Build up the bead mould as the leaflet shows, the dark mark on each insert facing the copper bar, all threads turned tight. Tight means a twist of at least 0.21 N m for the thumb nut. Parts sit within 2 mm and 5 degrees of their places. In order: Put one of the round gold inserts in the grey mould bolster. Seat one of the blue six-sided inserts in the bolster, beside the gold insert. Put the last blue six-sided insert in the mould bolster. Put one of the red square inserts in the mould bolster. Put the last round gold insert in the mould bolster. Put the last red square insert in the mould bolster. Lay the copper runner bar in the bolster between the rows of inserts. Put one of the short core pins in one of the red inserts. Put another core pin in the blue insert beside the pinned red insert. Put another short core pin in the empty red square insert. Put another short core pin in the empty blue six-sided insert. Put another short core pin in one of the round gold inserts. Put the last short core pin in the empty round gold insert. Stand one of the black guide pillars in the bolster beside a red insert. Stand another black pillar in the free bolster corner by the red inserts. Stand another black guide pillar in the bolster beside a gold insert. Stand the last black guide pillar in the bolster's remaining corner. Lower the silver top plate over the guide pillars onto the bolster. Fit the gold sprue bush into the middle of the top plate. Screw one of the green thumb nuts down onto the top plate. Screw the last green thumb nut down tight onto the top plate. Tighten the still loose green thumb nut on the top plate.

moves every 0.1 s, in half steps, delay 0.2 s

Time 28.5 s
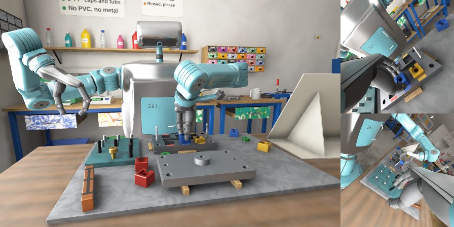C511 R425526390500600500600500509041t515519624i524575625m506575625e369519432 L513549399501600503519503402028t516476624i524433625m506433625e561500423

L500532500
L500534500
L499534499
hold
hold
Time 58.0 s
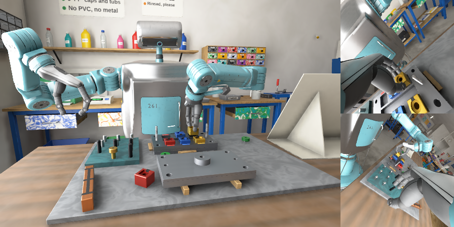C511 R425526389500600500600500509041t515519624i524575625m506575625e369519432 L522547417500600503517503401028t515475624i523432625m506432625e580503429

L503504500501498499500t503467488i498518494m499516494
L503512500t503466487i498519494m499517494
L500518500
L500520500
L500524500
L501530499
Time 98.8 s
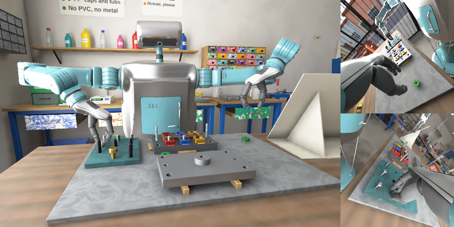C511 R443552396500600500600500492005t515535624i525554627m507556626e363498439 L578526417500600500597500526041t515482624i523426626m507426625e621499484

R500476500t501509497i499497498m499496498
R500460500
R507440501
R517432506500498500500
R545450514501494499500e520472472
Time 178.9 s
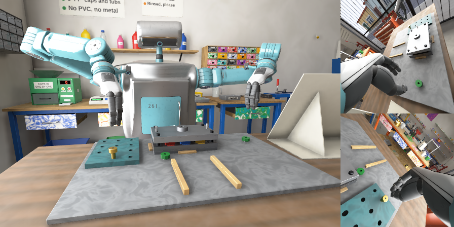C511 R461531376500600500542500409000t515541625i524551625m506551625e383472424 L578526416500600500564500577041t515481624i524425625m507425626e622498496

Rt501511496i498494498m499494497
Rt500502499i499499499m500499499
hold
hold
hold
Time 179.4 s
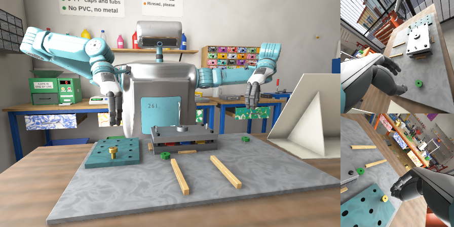C511 R461531376500600500542500409000t515542624i524550625m506550625e383472424 L578526416500600500564500577041t515481624i524425625m507425626e622498496

hold
hold
hold
hold
hold
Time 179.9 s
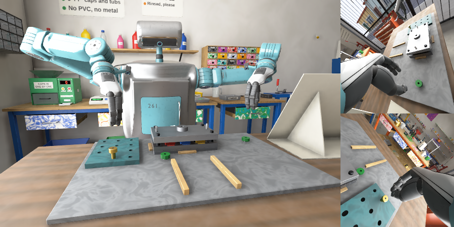C511 R461531376500600500542500409000t515542624i523551625m506550625e383472424 L578526416500600500564500577041t515481624i524425625m507425626e622498496

hold
hold
hold
hold
hold
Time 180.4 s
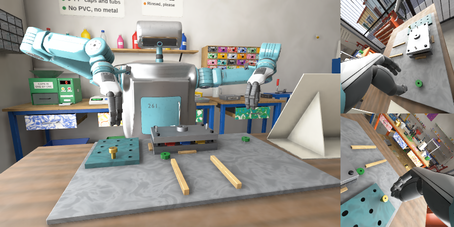C511 R461531376500600500542500409000t515542624i523551625m506550625e383472424 L578526416500600500564500577041t515481624i524425625m507425626e622498496

R500504500
R500508500t500498500i501503501m500504501
R499518499t500488501i501513501m500514501
R497526497t500482500i502519501m501518500
R494532497t500483500i500517500m500517500
R494534497
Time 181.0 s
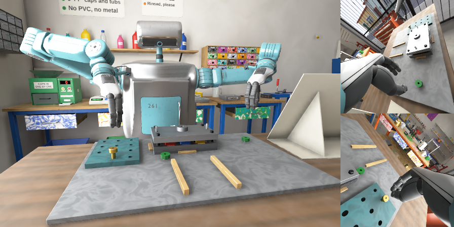C511 R461534375500600500542500409006t515536625i524557626m506558626e383474423 L578526416500600500564500577041t515481624i524425625m507425626e622498496

R494536497
R494536497
R496534496
R497534497
R497532497e503508494
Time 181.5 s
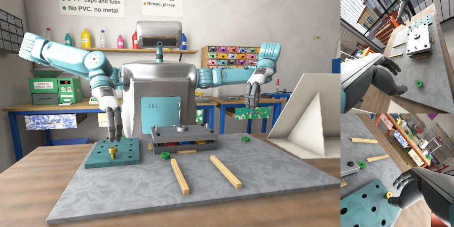C511 R459543375500600500542500409034t515522624i524571626m506571626e382478422 L578526416500600500564500577041t515481624i524425625m507425626e622498496

R497526500
R500516500
R500508500
hold
hold
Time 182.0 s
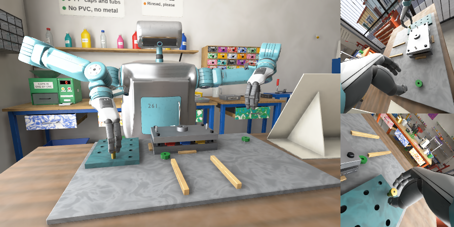C511 R459549374500600500542500409034t515522624i524571626m506571626e382480421 L578526416500600500564500577041t515481624i524425625m507425626e622498496

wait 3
R499502499500498500500t500505500i500493500m500495500
R499502499500496500500
Rt500505500i500493499m500494499
R500500500500500500500t500504500i500493499m500494499
Rt500504500i500494500m500495500
Rm500496500
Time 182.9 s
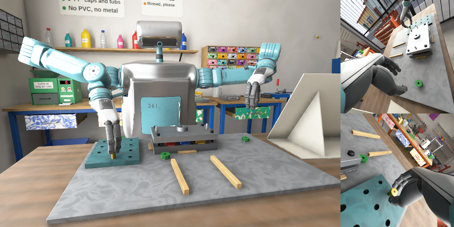C511 R459550374500600500543500410023t515527624i524564625m506566625e382480421 L578526416500600500564500577041t515481624i524425625m507425626e622498496

R500500500500502500500t500499500i499501500m500496500
Rt500501500i499497499m500499500
R500498500t501510498i499493498m500497499
R500494500t502518495i498490497m500495497
R500478500t502516495
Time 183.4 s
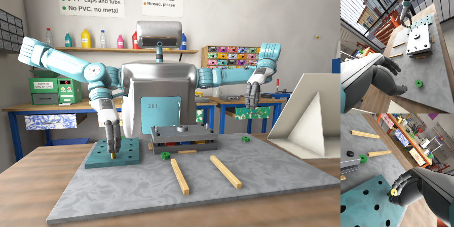C511 R459550374500600500542500409019t515527625i524561626m506561625e382480421 L578526416500600500564500577041t515481624i524425625m507425626e622498496

R501458501t502516495i498490497m499494497
R501432501m499494498
R507412504t502516496m499493498e500458520
R524408515t502518494i498488496
R547414530t502520494m500492497
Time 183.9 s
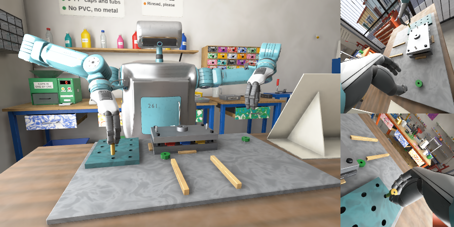C511 R459539374500600500542500409016t515530624i524560626m506561625e382475424 L578526416500600500564500577041t515481624i524425625m507425626e622498496

R572440546t502521493i497487495
R593466559e573448483
R605488568m500492496e590448480
R609496569e603452481
R609500572e607460486
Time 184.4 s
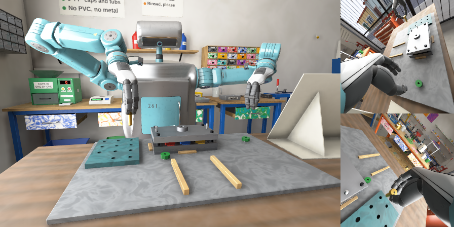C511 R476523385500600500542500409015t514530624i524560626m506560625e397462421 L578526416500600500564500577041t515481624i524425625m507425626e622498496

R608500570e613468491
R599502565e606474498
R588506556e596482503
R562520539e572494501
R537534523
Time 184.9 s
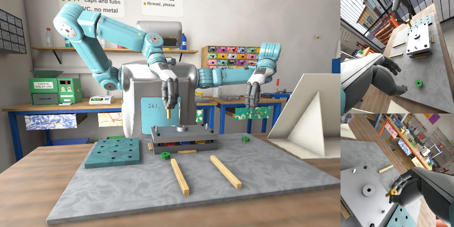C511 R504523402499600500542500409015t514530624i524560626m506560625e426453419 L578526416500600500564500577041t515481624i524425625m507425626e622498496

R514530508
R504518504
R500508500
hold
hold
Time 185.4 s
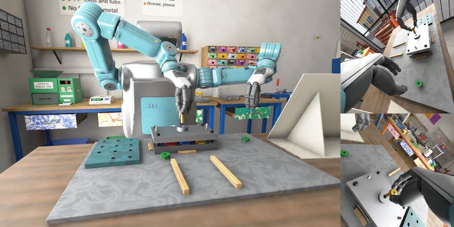C511 R511529407500600500542500409015t514530624i524560626m506560625e433455418 L578526416500600500564500577041t515481624i524425625m507425626e622498496

hold
hold
R501504499503500503500t504526491i497485495m499490496
R501510499506500506500t504527490i497485494m499489495
R501516499
R501516499i497484494m500489495
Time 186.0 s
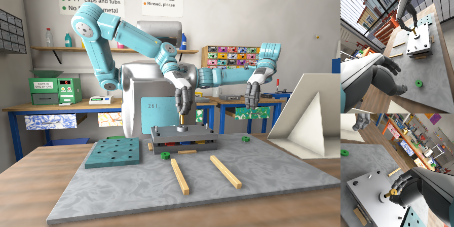C511 R511530407499600501542502409015t514530624i524560626m506560625e433455417 L578526416500600500564500577041t515481624i524425625m507425626e622498496

R500516500
R500512500
R499512501
hold
hold
